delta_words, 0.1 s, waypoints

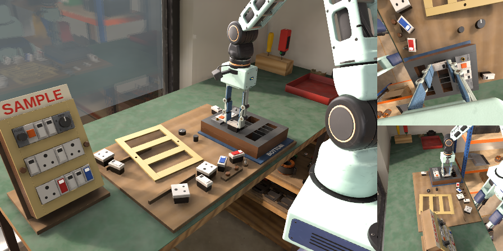R 159 506 961, 0 100 0, -71 0 71, 43. Base. Camera 611, 1 49 87, 100 -2 0

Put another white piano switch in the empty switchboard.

R down 26 tipaway 0 close 7 B500500500
